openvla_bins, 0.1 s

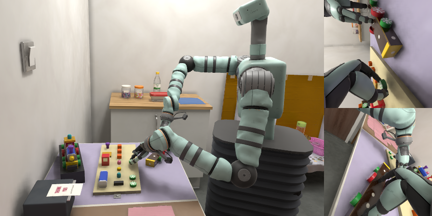R 8 173 1152, -6 96 27, -38 23 -90, 58, tips 13 -11 103, 13 82 105, 6 36 62. L -120 211 1002, -71 70 11, 14 29 -94, 10, tips 13 -23 104, 13 -55 105, 6 -37 57. Base. Camera 517, 5 -96 -27

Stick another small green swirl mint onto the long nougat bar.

128 128 128 128 128 128 135 128 128 128 128 128 128 128 128 128 129 125 129 126 135 116 0 128 128 128 128 128 128 128 128 128 128 128 128
